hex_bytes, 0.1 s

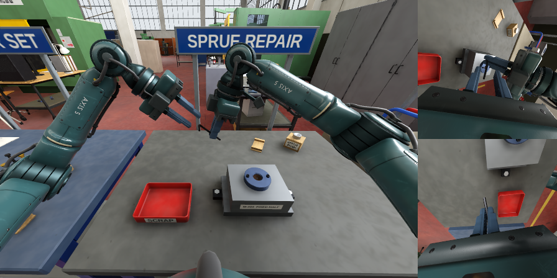R 14 231 365, -28 96 2, 12 5 -99, 5. L -48 173 352, 71 70 13, 70 -72 5, 30. Base. Head 0 34. Camera 441, 0 57 82, 100 0 0

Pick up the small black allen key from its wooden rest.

800800800800800800FFF7FC7FA81F800800800D67800800800800800
